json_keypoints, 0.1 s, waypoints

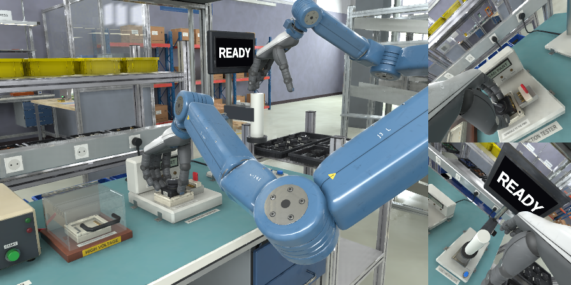R 784 -92 1251, 0 0 -100, 100 0 0, 136, tips 21 -15 175, 30 148 177, 6 149 178, -18 150 173, -40 147 146. L 840 350 987, 2 0 -100, -100 9 -2, 46, tips 21 -33 177, 30 -99 178, 6 -100 178, -17 -93 173, -39 -96 155. Camera 87 1027 1340, 64 -74 -22, -76 -65 -2
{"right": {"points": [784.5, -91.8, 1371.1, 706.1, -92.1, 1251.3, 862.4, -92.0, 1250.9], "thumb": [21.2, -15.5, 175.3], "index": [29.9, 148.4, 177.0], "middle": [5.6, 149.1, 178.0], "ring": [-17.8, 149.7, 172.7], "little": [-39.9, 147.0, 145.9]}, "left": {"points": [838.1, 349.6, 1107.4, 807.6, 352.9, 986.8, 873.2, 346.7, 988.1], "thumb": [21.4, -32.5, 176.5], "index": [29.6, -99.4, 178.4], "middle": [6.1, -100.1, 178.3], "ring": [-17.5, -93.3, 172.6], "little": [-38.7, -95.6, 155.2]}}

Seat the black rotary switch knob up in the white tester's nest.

{"right": {"points": [784.5, -91.3, 1371.3, 706.1, -91.4, 1251.4, 862.4, -91.4, 1251.2]}, "left": {"points": [838.1, 349.8, 1118.2, 805.7, 353.0, 997.7, 874.8, 346.6, 998.9], "thumb": [21.4, -30.0, 176.7], "index": [29.6, -101.5, 178.4], "middle": [6.1, -102.1, 178.4], "ring": [-17.5, -94.3, 172.6], "little": [-38.7, -96.6, 155.2]}}
